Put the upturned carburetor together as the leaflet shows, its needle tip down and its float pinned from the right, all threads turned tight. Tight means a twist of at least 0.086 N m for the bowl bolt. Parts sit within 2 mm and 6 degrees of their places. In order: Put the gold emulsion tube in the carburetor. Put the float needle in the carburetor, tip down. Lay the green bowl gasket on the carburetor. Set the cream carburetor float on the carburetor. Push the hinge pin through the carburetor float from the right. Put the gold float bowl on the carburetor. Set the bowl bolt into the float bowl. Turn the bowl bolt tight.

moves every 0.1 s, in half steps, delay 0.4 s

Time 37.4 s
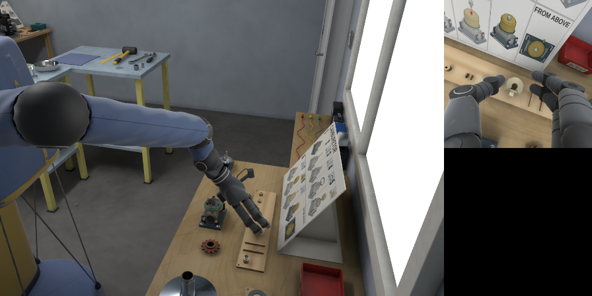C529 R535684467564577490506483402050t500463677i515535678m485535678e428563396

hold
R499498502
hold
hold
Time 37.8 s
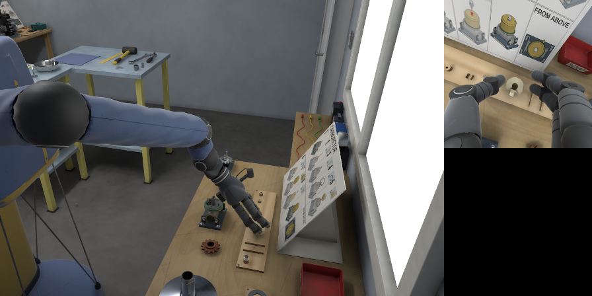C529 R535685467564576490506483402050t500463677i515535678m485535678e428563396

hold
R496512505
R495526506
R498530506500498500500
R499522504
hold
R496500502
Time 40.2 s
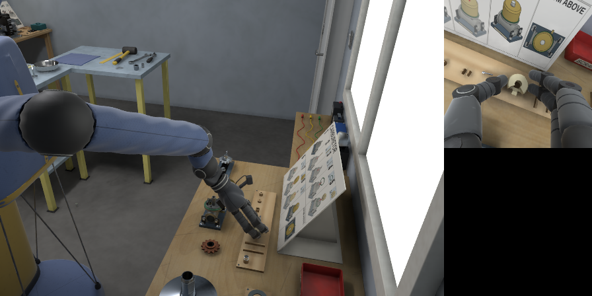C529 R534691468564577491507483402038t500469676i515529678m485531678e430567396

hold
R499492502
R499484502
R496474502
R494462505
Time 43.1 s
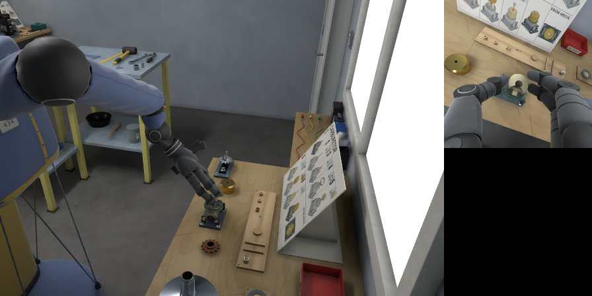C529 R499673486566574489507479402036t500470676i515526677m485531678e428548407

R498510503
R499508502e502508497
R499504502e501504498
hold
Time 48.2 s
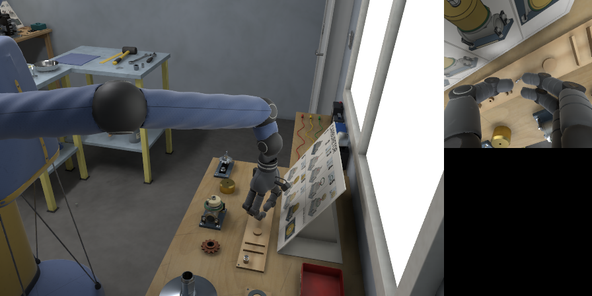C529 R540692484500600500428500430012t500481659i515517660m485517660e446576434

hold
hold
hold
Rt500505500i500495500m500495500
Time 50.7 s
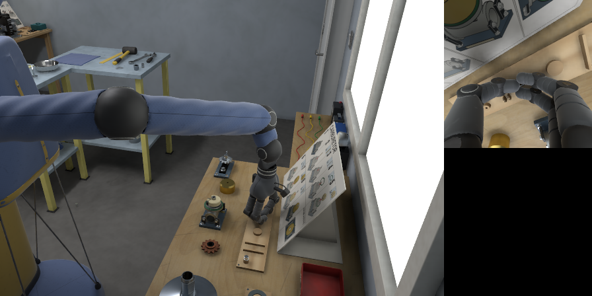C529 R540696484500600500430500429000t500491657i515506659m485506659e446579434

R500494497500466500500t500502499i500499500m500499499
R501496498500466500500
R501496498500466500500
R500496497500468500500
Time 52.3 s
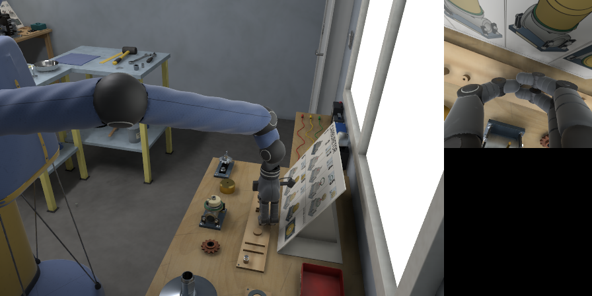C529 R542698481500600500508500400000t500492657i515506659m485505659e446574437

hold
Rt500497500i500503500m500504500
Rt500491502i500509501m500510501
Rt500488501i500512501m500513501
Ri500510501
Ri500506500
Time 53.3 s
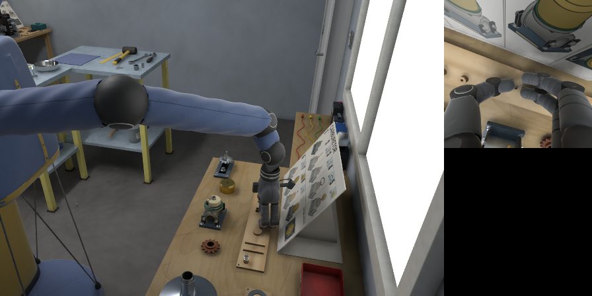C529 R542698481500600500508500400014t500481658i515517660m485517660e446574437

R496472502500534500500t500502500i500498500m500498500
R495482504500562500500t500501500m500499500
R496490505500580500500t500502499i500498499m500498499
R495494506500586500500t500500501i500499500m500499500
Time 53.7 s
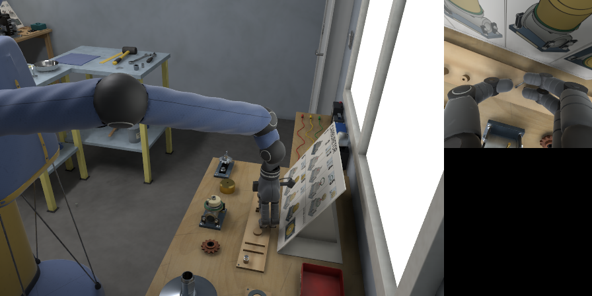C529 R542695481500600500506500400014t500481658i515518660m485518660e446572437

R492494507500588500500
R491494508500588500500t500499501m500500501
R491496508502588501500
R491496508502588501500
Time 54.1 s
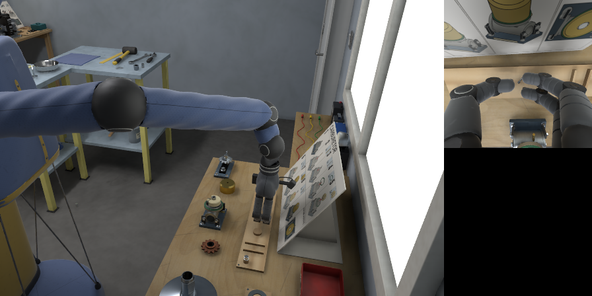C529 R541693482500600500453500412010t500483658i515516659m485516659e446576434

R491498508499588502500
R490496510499582502500
R493496510500550500500
hold
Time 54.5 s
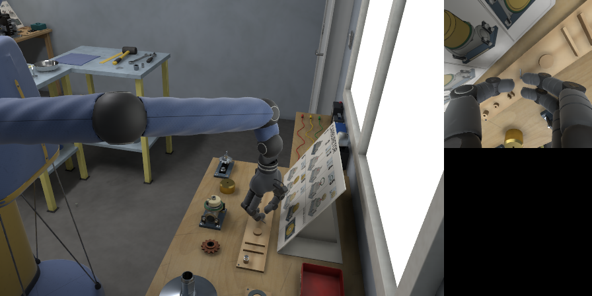C529 R540692483500600500408501460011t500482659i515516660m485516660e446582430

R498496503500502500500
hold
R499500502
R498514499e503500512
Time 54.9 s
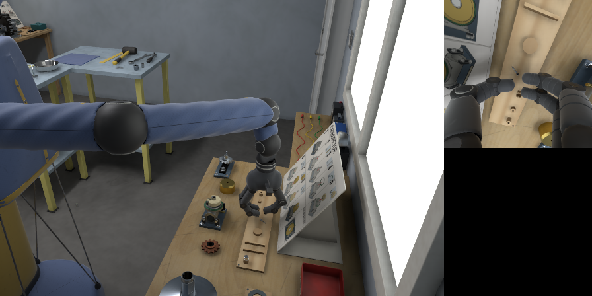C529 R539692484500600500400500499011t500482659i515516660m485516660e446586429

R498526499e503498515
R497526500e503498515
R497520500e503504510
R497508500
hold
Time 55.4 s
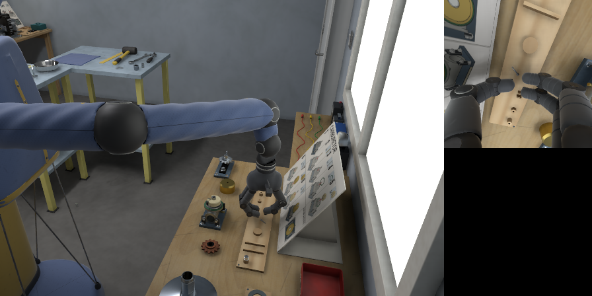C529 R539695484500600500400500499011t500482659i515516660m485516660e447585430

hold
Rm500501500
Rt500504500i500496500m500496500
Rt500505500i500495500m500495500
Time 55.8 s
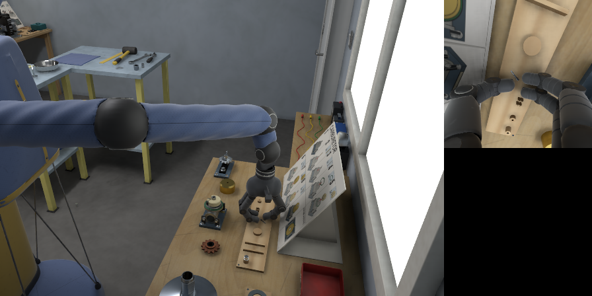C529 R539698484500600500400500499011t500482659i515516660m485516660e447584431

R499498502
Rt500504500i500495500m500495500
Rt500504500i500495500m500495500
hold
Rt500499500i500499500m500499500
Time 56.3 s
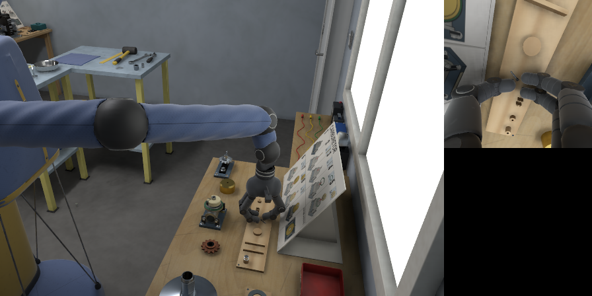C529 R539698483500600500400500499004t500486659i515513660m485513660e447584431

Rt500501499i500499499m500499499
Rm500499499
hold
Ri500499500
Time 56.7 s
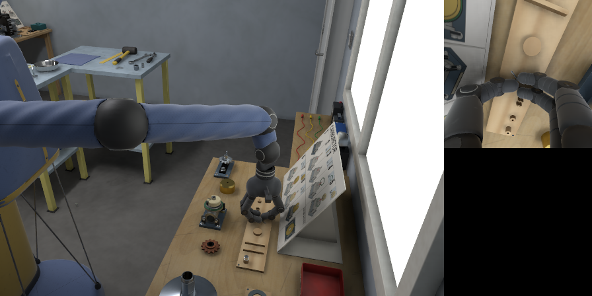C529 R539698483500600500400500499000t500490658i515508660m485508660e447584431

hold
hold
R498488503
R498478503e500484513
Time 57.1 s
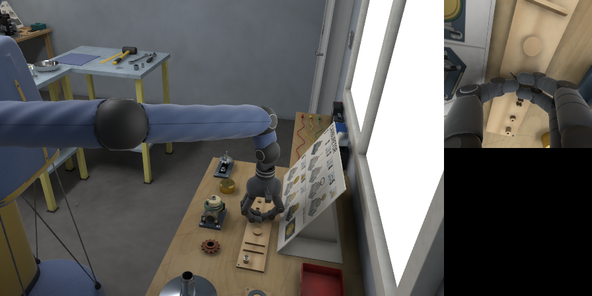C529 R539698483500600500400500499000t500490658i515508659m485507659e447584431

R499474502e499474514
R498474503e499476514
R496484502e501492511
hold
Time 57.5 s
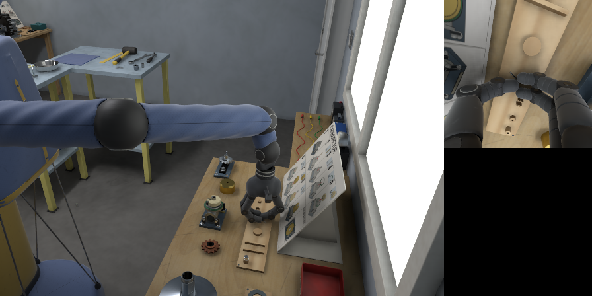C529 R539697483500600500400500499000t500490658i515507660m485507659e446582431

hold
R499496502
hold
hold
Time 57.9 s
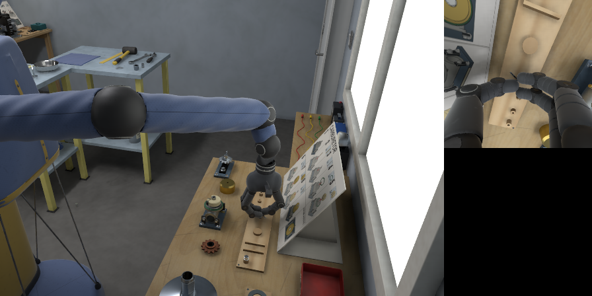C529 R539694484500600500400500499000t500490658i515507660m485507659e446578432

hold
R499496502
hold
hold
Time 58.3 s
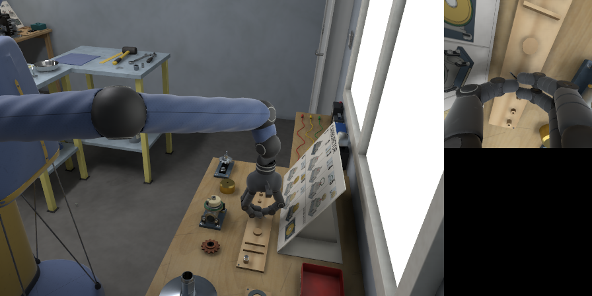C529 R539693484500600500400500499000t500490658i515507660m485507659e446578432

hold
R492474501500494497500
R486450502496486495500
R480430500491470485500
R476426502486452479500
R467428497483442477500
R461444498478440476500
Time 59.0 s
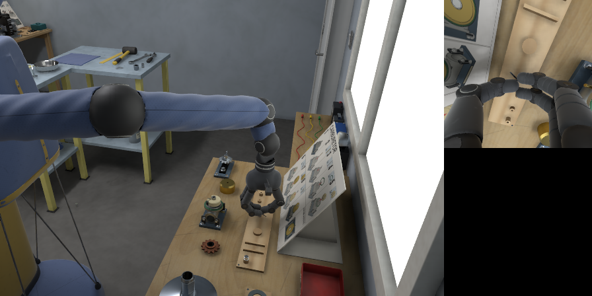C529 R537687483504600498400504491000t500490658i515507660m485507659e444574429

R452458496474440478500
R447470497471440478500e465436476
R445482493467440480500
R442490493465442480500
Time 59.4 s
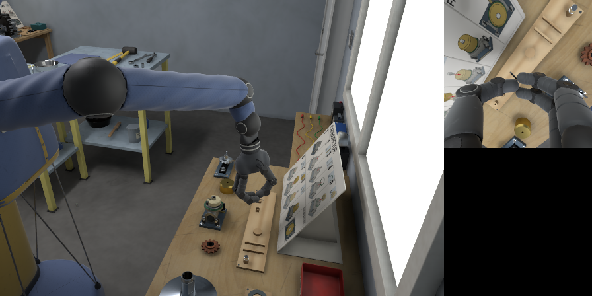C529 R532674482522597491413515454000t500490658i515507660m485507659e437557420

R444496495461446482500
R443498492457448484500
R443498492454450485500e498492506
R440498492452450483500e503500510
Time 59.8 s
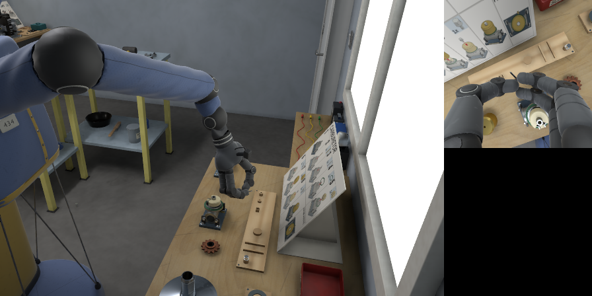C529 R519670480546587482450509414000t500490658i515507660m485507659e429543416

R438506492448452485500
R435508496447458487500
R438516498450466489500
R446524499456472491500
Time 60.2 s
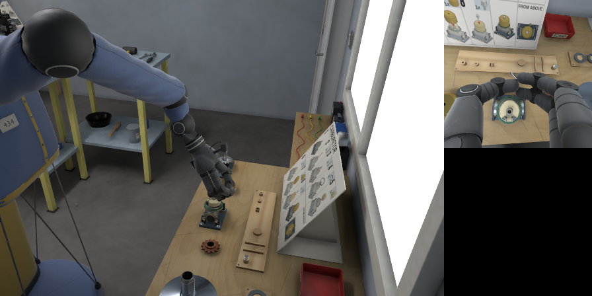C529 R507669477564573476486480403000t500490658i515507660m485507659e427538418

R454532500463478492500e526504611
R462534501471486495500e525510612
R471530505482492497500
R476528505491498498500
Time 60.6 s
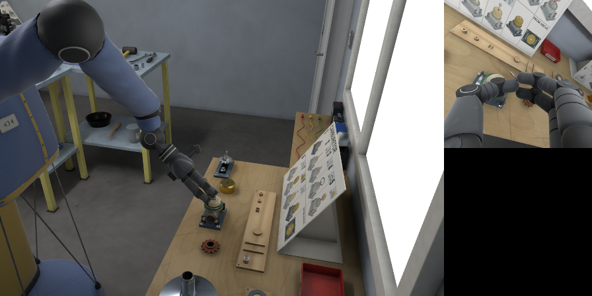C529 R495674476576558471508448415000t500490658i515507660m485507659e431535435

R486516502
hold
R499498502
hold
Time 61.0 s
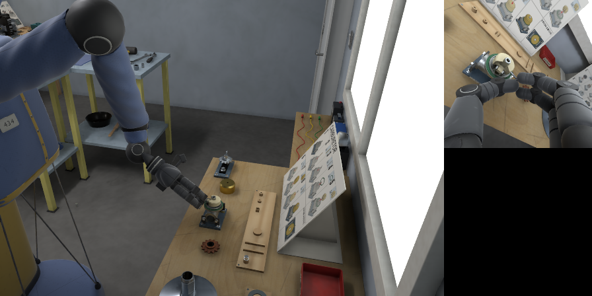C529 R489680477579553470512438422000t500490658i515507660m485507659e435538452

hold
hold
hold
hold
hold
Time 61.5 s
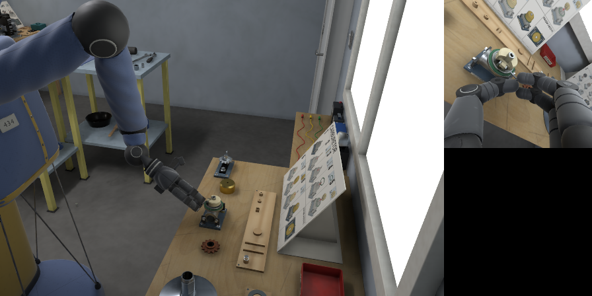C529 R489680477579553469511438422000t500490658i515507660m485507659e436539454

R505502504500498500500
R509508505
R506508505500498500500
R502506507
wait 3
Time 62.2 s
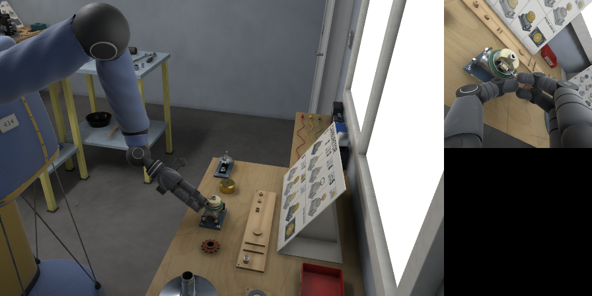C529 R491682477579553470512438422000t500490658i515507660m485507659e436541453

R499496502500498500500
hold
hold
R498498506
R500498507
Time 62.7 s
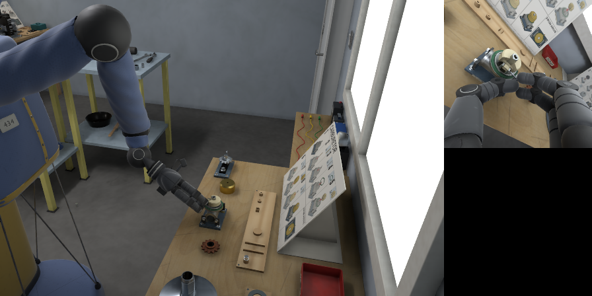C529 R491683478579553470513438422000t500490658i515507660m485507659e437541452

R500498507
R500498507
R498498509
R498498509
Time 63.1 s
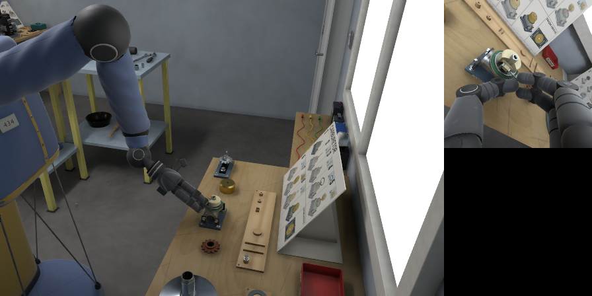C529 R491683478580553471513438423000t500490658i515507660m485507659e437541453

R500498507
hold
hold
hold
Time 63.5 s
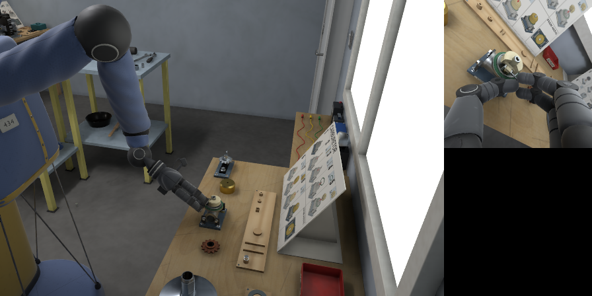C529 R491683479579553471513438422000t500490658i515507659m485507659e437541454

R494494498
R490490493
R489486489
R489480484
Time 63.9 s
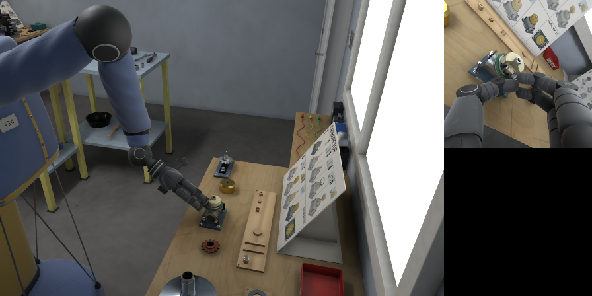C529 R492683480579553471513438422000t500490658i515507659m485507659e437541454

R493472482504504501500
R500466480513508503500e473466436
R514458475527516508500e456450406
R528456476537524511500e450460371
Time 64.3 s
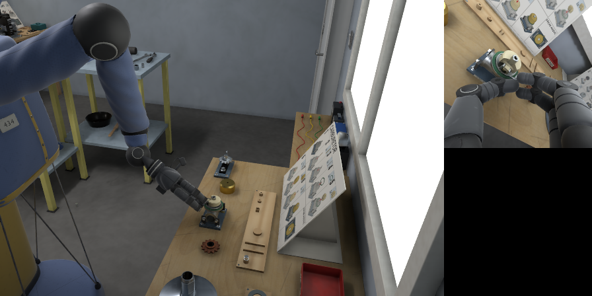C529 R490680477580553471513438422000t500490658i515507659m485507659e435539451

R543468490540530513500e469512353
R553488500538534516500e494560367
R556500505530538520500e510558432
R553504510520542526500
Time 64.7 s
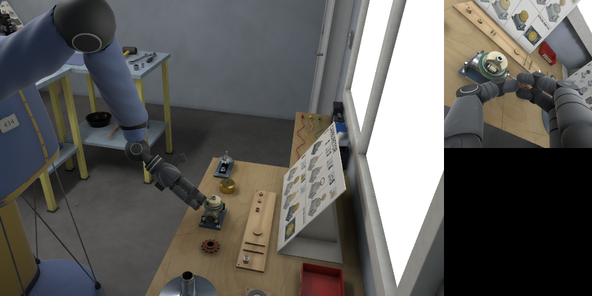C529 R493673472574562472505453412000t500490658i515507659m485507659e427530433

R548502517521546529500
R545500514524548528500e522526527
R542504507525552527500e523528525
R545504507527554524500e528544516
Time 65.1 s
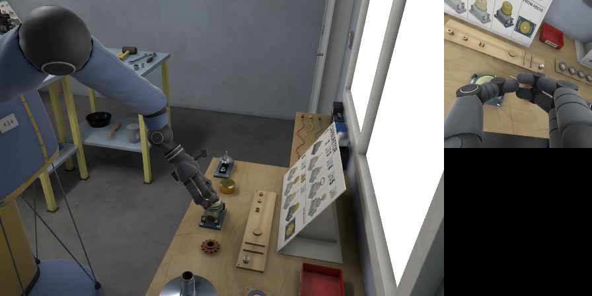C529 R503673471557576470487473405000t500491658i515507659m485507659e429539419

R545506507530554520500
R545508507531556519500
R544512509530556513500
R540518510527556508500
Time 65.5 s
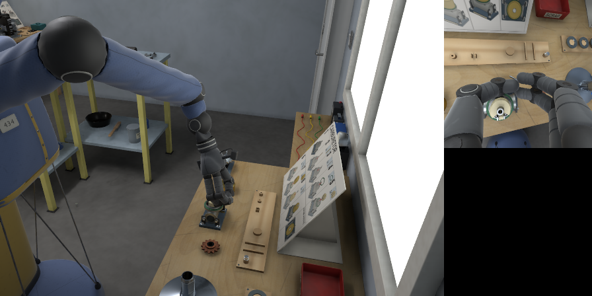C529 R512674474528591469456483412000t500490658i515507659m485507659e433546424

R537524514525556504500e520558500
R536526515522550501500e516548502
R532528517516546499500
R529532518511542499500
